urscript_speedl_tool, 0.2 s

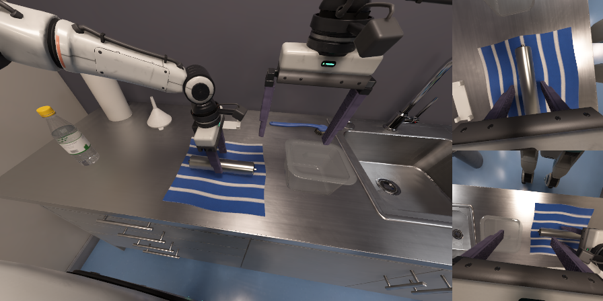R 151 219 273, 1 100 4, -98 0 20, 128. L -18 384 343, 16 98 8, -16 11 -98, 70. Base. Camera 1350, 0 71 71, 100 0 0

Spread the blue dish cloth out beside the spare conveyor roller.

speedl(in_tool([-0.090, 0.049, 0.080, 0.00, -0.26, -0.03]), a=5) # right
rq_move(80) # right
speedl(in_tool([-0.029, -0.049, -0.105, 0.02, -0.10, 0.40]), a=5) # left
rq_move(121) # left
set_base([0.000, 0.000, 0.00])
